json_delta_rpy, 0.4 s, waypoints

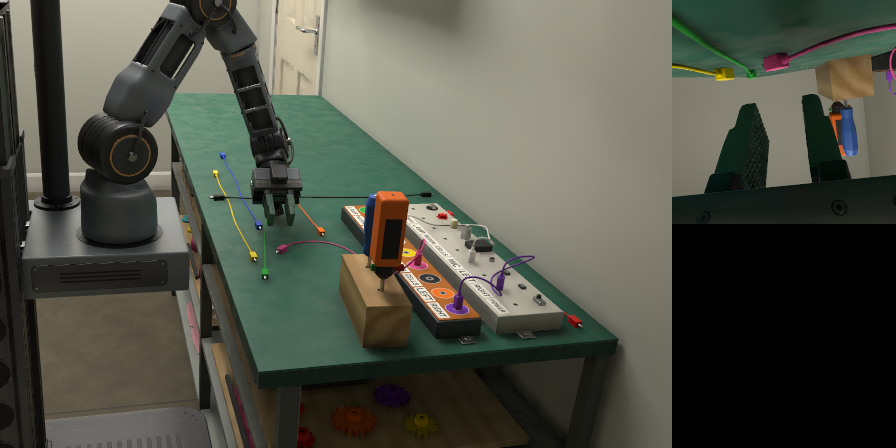R 362 -38 55, -4 -87 -50, 100 -4 -1, 28. Base. Camera 41 -1372 576, 29 89 -36, 96 -28 8

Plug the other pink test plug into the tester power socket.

{"arm": {"position": {"x": 14.4, "y": -11.2, "z": 1.5}, "rotation": {"roll": -0.2, "pitch": 0.0, "yaw": -26.0}}, "base": {"forward": 0.1, "left": 0.0, "turn_left": 0.0}}
